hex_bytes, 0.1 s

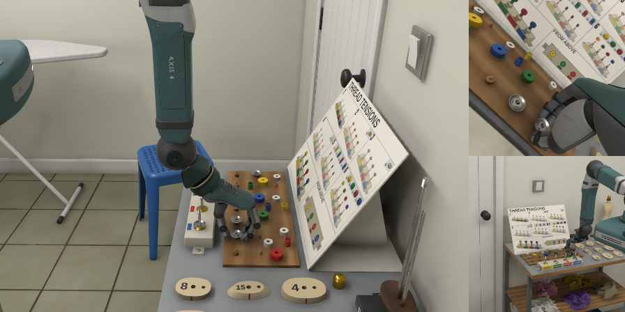R 4 591 774, 0 100 0, 100 0 3, 21, tips 15 28 125, 21 65 125, 4 63 126. Camera 615, 0 46 89, 100 0 0

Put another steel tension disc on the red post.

8008007D9800800800F1E8008008008017F47F88007F4803
